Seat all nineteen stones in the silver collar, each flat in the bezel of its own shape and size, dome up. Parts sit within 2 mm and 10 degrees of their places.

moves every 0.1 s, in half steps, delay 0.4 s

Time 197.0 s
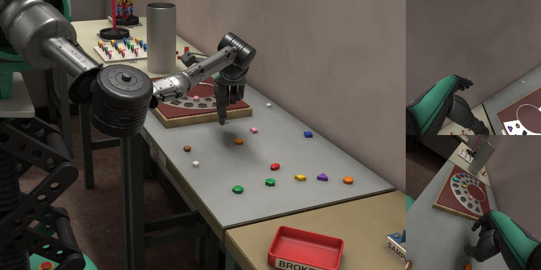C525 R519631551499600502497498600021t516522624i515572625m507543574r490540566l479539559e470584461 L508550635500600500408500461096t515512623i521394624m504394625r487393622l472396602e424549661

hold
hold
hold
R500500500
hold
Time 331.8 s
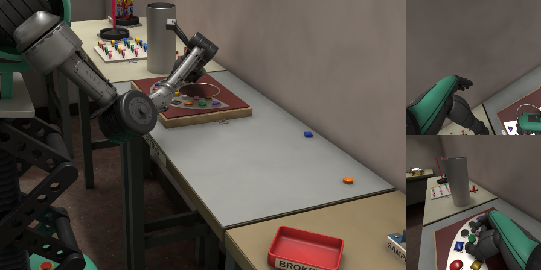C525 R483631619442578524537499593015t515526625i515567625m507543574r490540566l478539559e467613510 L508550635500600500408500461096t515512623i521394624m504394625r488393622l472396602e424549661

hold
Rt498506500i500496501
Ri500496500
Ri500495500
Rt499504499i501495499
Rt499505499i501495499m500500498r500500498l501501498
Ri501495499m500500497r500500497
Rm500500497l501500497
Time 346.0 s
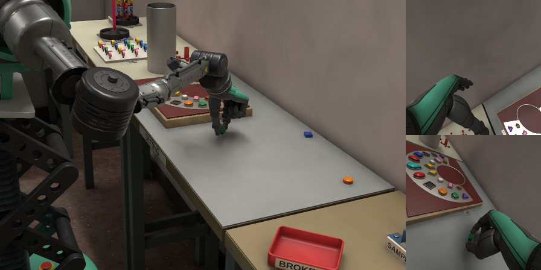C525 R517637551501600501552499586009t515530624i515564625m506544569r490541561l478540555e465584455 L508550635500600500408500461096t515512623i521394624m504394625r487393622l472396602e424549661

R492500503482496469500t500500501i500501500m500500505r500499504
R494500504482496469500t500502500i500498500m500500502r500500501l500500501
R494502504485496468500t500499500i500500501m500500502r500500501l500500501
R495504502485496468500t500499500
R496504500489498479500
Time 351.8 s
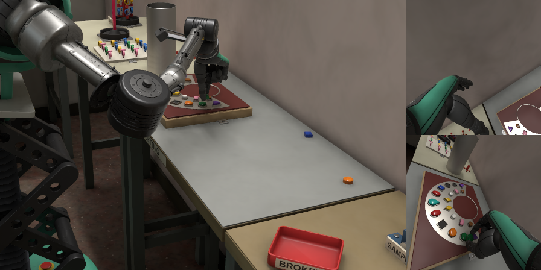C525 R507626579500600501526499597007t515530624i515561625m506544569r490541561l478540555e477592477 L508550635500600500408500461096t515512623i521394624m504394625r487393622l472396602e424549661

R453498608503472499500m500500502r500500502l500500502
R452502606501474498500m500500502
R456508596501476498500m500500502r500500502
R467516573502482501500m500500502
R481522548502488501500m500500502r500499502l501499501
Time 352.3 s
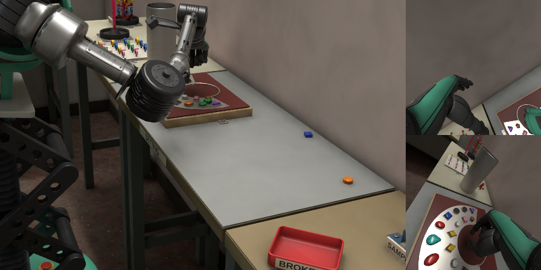C525 R494624609499600501500499600005t515532625i516562625m506543571r490541563l478540557e482595503 L508550635500600500408500461096t515512623i521394624m504394625r488393622l472396602e424549661

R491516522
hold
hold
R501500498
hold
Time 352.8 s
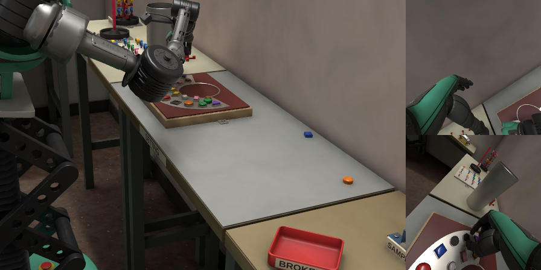C525 R484626629499600501482499598005t515532625i516562626m506543573r490541565l478540559e479594525 L508550635500600500408500461096t515512623i521394624m504394625r487393622l472396602e424549661

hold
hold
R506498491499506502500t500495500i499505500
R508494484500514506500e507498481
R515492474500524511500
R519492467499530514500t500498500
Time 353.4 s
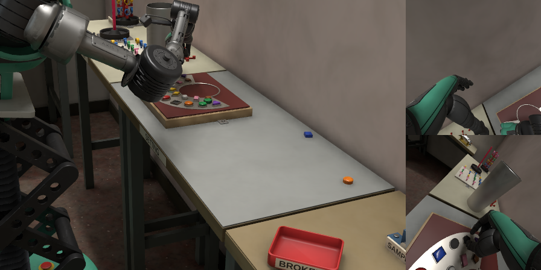C525 R484628631500600501481499598006t515532625i516562626m506543574r490540566l479539560e479594525 L508550635500600500408500461096t515512623i521394624m504394625r487393622l472396602e424549661

R524494462500532517500
R524492460500534517500
R522494459502534516500
R522494459502534516500
R522496459502534516500
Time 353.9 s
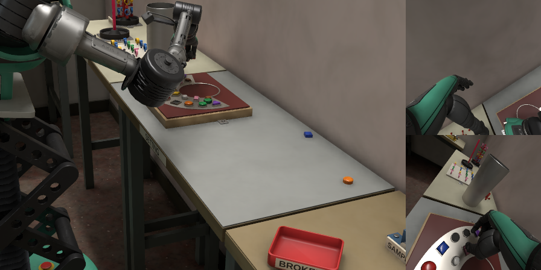C525 R487627625492600501498498600013t515527625i515566626m507543574r490540566l479539560e480595520 L508550635500600500408500461096t515512623i521394624m504394625r487393622l472396602e424549661

R522494459504534517500
R521496459505534515500
R521496459505534515500
R521496459507534516500
R522496459509534514500
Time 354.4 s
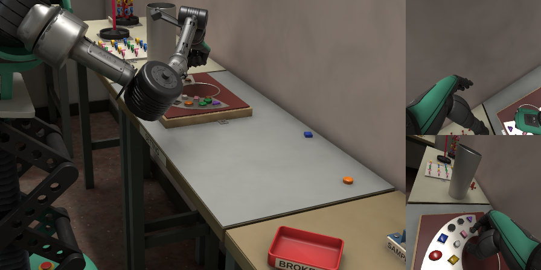C525 R492625616480598507526498597013t515527625i515566626m507543574r490540566l479539560e480598509 L508550635500600500408500461096t515512623i521394624m504394625r488393622l472396602e424549661

R521498459509534514500
R521498459509534514500
R519498458510534513500
R521498459511534511500e481502450
R519500458511534511500
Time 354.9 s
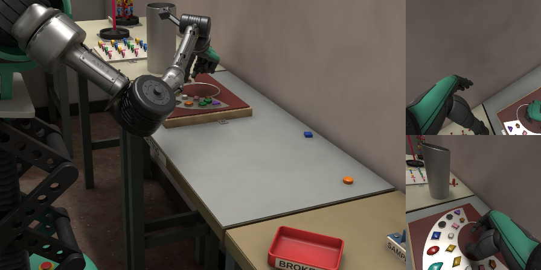C525 R498624606471593522556498583013t515527625i515566626m507543574r490540566l479539560e477601496 L508550635500600500408500461096t515512623i521394624m504394625r487393622l472396602e424549661

R519500458513532511500
R519502458513534510500
R519504458513534510500
R518508460514532508500
R517510464512530507500
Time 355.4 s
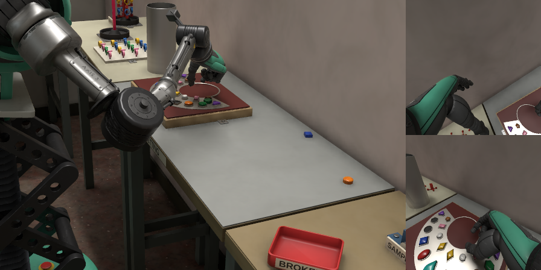C525 R503624596471587540579498562013t515527625i515566626m507543574r490540566l479539560e472603483 L508550635500600500408500461096t515512623i521394624m504394625r487393622l472396602e424549661

R511516472511524504500
R507522481507518503500
R504518489
hold
hold
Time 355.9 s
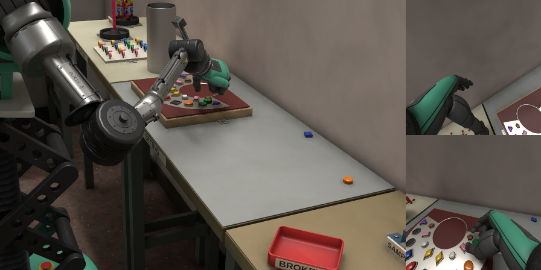C525 R507625587477580556592499539013t515527625i515566626m507543574r490540566l479539560e464605472 L508550635500600500408500461096t515512623i521394624m504394625r487393622l472396602e424549661

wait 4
R499508502
R501518503
R501520503
R502514501
R500508500
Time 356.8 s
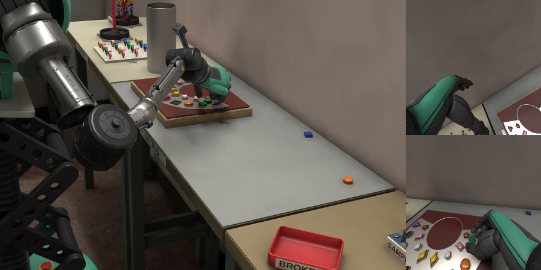C525 R509628584481578560595499532013t515527625i515566626m507543574r490540566l479539560e461606470 L508550635500600500408500461096t515512623i521394624m504394625r487393622l472396602e424549661

R500506500
hold
hold
hold
Rt499506500i500495500
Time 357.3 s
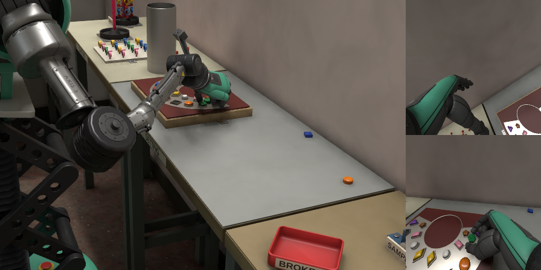C525 R509632585481578560595499532013t515527625i515566626m507543574r490540566l479539560e460607470 L508550635500600500408500461096t515512623i521394624m504394625r487393622l472396602e424549661

Rt500505499i501495499m500500499r500500499l500500499
Rt500506499i501495499m500500497r500500497l500500498
Rt500505499i501496499l500500497
Rm500500497r500500497
Ri500497499m500500497r500500497l500501498
R502500501l500501498
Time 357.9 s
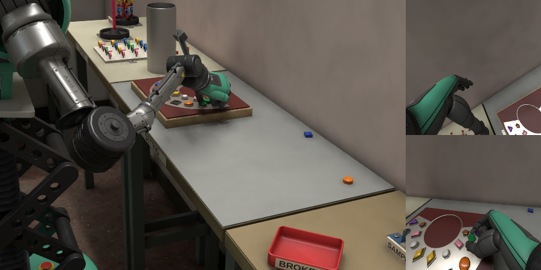C525 R509632585481578560595499532008t516530624i516563625m507543574r490540566l479539559e460607470 L508550635500600500408500461096t515512623i521394624m504394625r488393622l472396602e424549661

Rm500500498r499501498
hold
hold
R500498500
R500492500
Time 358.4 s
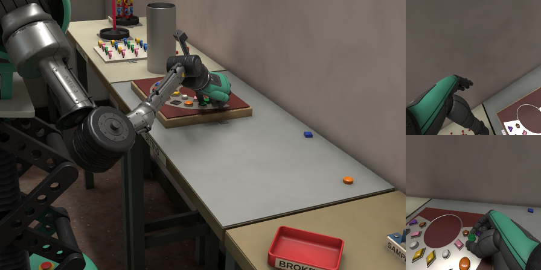C525 R509632585481578560595499532007t516531625i516562625m507544569r491540562l478540556e460607471 L508550635500600500408500461096t515512623i521394624m504394625r488393622l472396602e424549661

R499484502499500497500
R498474506491494490500
R494470515481488482500
R487476533477484476500
R481486555475484475500
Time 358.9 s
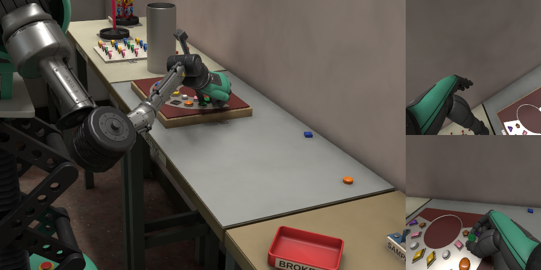C525 R509631585481578560595499532007t516531625i516562625m507544569r490541561l478540555e460607471 L508550635500600500408500461096t515512623i521394624m504394625r487393622l472396602e424549661

R477494570475484475500
R474500576475484475500e534506582
R476504572475484475500e529500578
R478504562477484476500e525496572
R482502551477484476500
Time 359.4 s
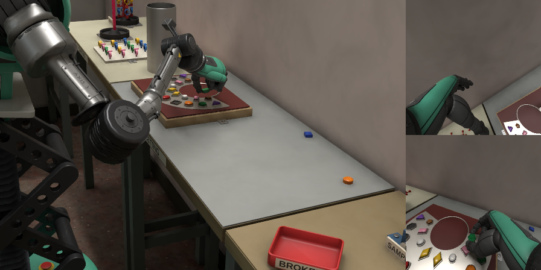C525 R507627593490589544590489543007t516531624i516562625m507544569r490541561l478540555e466607478 L508550635500600500408500461096t515512623i521394624m504394625r487393622l472396602e424549661

R485504539477484476500
R489502528476484473500
R490504520476484473500
R492504514477484476500
R491502512477484476500
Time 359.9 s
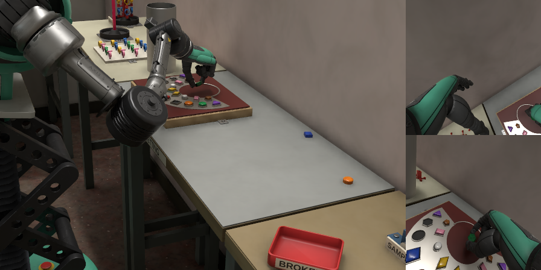C525 R502628607503597526580482557007t516531624i516562625m507544569r490541561l478540555e473607497 L508550635500600500408500461096t515512623i521394624m504394625r487393622l472396602e424549661

R493502508477484476500
R493502506475484475500
R496502505475484475500
R494504504475484475500
R494504504477484476500
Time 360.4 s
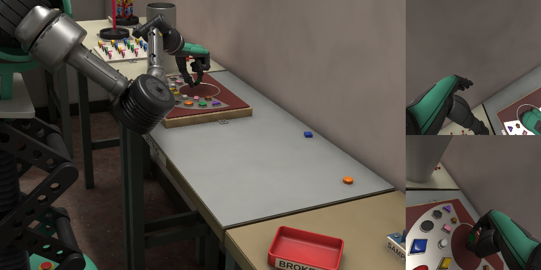C525 R500629611523597507566479572007t516531624i516562625m507544569r490541561l478540555e476604506 L508550635500600500408500461096t515512623i521394624m504394625r488393622l472396602e424549661

R495504502477484476500e511482515
R495504502477484476500
R496504500475484475500
R495506502475484475500
R495504502475484475500
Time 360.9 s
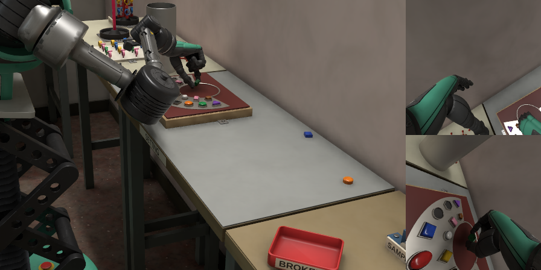C525 R500629612545589491549483586007t516531624i516562625m507544569r490541561l478540555e478601511 L508550635500600500408500461096t515512623i521394624m504394625r487393622l472396602e424549661

R493506502477484476500
R496504500479486477500
R497510501486490486500
R500514500493496495500
R500514500
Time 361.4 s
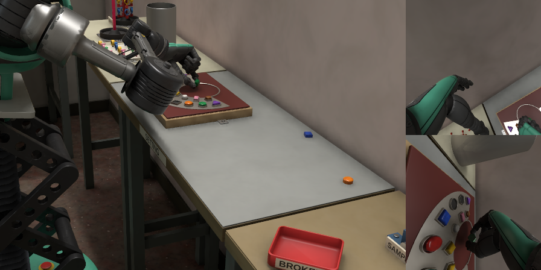C525 R500630612565573482533494594007t516531624i516562625m507544569r490541561l478540555e480597515 L508550635500600500408500461096t515512623i521394624m504394625r488393622l472396602e424549661

R498510499
R498506499
Rt502505499i500497500
hold
hold
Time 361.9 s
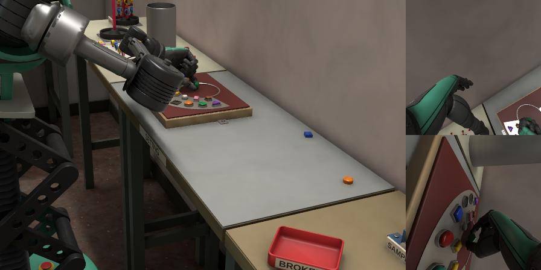C525 R499632612573566480528499596007t515531624i516562625m507544569r490541561l478540555e480596516 L508550635500600500408500461096t515512623i521394624m504394625r487393622l472396602e424549661

R501502498t502503499i500498499
R501500498t501501500i500499500
Rt500499500i500501500
Rt500498500i500501500
Rt500497500i500502500
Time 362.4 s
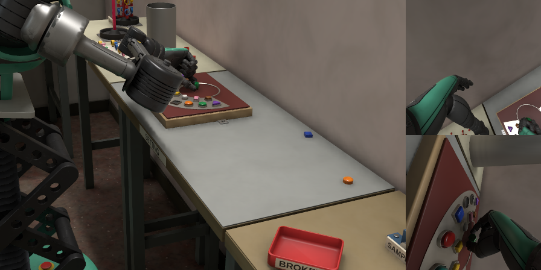C525 R499633612573566480527499596007t514531624i515563626m507544568r490541561l478540555e480597516 L508550635500600500408500461096t515512623i521394624m504394625r487393622l472396602e424549661

Rt500497500i500503500
Rt500494500i500506500m500500501r500500501l500500501
R500498500t501495500i500507500m500500502r500500502l500500502
R500492500i500507500m500499503r500499503
R500482500m500499503r500499503l500500502
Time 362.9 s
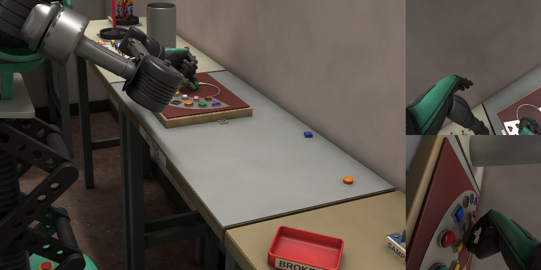C525 R499633612573566480528499596010t514529624i515564625m507544568r490541561l478540555e480597516 L508550635500600500408500461096t515512623i521394624m504394625r487393622l472396602e424549661

R500470500i500499500m499500504r500500502e507484503
R500464500r500500502e509480504
R500472500r500500502l501500501
hold
hold
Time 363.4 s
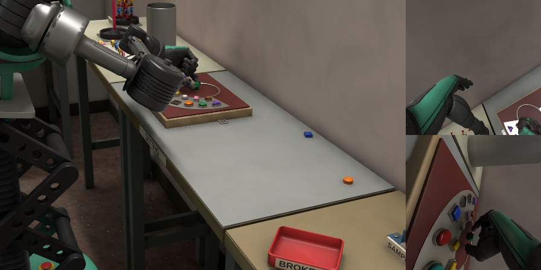C525 R499631612572566480528499596019t515524624i515573625m507543571r490540564l478540557e480596516 L508550635500600500408500461096t515512623i521394624m504394625r488393622l472396602e424549661

Rl500499501
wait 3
R505498493502494512500l501500500
R511494487503486525500
R517492483503482531500
R515492484505482532500
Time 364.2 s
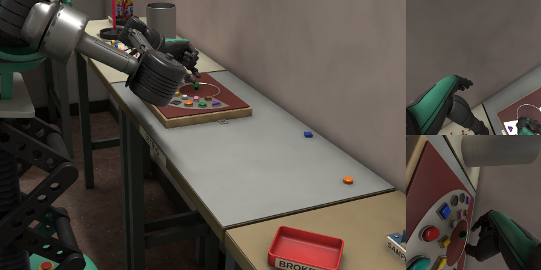C525 R499626612572566480528499596018t515524624i515571625m506543574r490540566l478539559e482594517 L508550635500600500408500461096t515512623i521394624m504394625r487393622l472396602e424549661

R515494484505482532500
R515494484505482532500
R517494485503482531500
R517496485503482531500
R518498486504482534500
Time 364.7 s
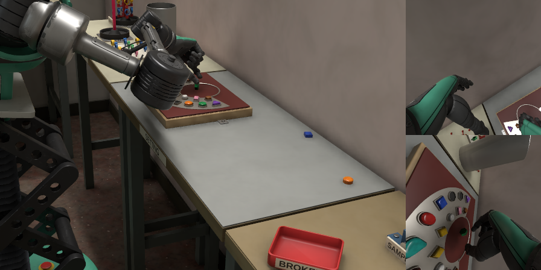C525 R502626610560579488517502598018t515524624i515571625m506543574r490540566l479539559e484592508 L508550635500600500408500461096t515512623i521394624m504394625r487393622l472396602e424549661

R518504486504484534500
R514512491504484534500
R511520494503484531500
R505522498502486522500
R497520501501488513500
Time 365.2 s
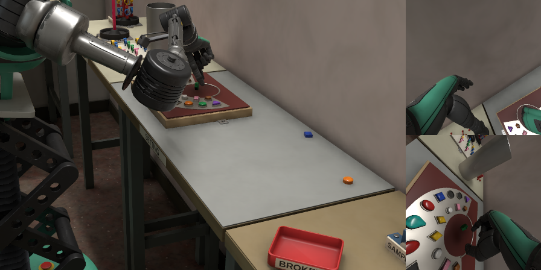C525 R505626606537593498501502600018t515524624i515571625m506543574r490540566l479539559e485588499 L508550635500600500408500461096t515512623i521394624m504394625r487393622l472396602e424549661

R492512503499490508500
R490500505499492508500
R488494504499492508500
R488492504499492508500
R488490504497492507500
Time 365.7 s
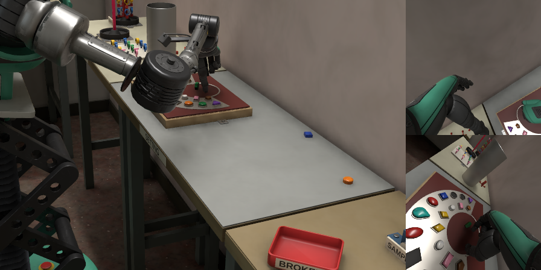C525 R507630605516599503489498599018t515524624i515571625m506543574r490540566l479539559e484589499 L508550635500600500408500461096t515512623i521394624m504394625r488393622l472396602e424549661

R487488506497492507500
R483486517499492508500
R481488527499492508500
R480494535499492508500
R481500533499492508500e503494536
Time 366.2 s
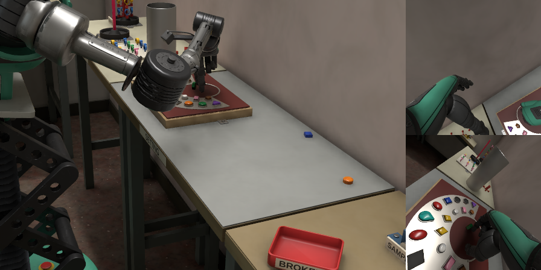C525 R503630606508600503481499598018t515524624i515571625m506543574r490540566l479539559e485589501 L508550635500600500408500461096t515512623i521394624m504394625r487393622l472396602e424549661

R487502521
R495500507499498502500
hold
hold
hold
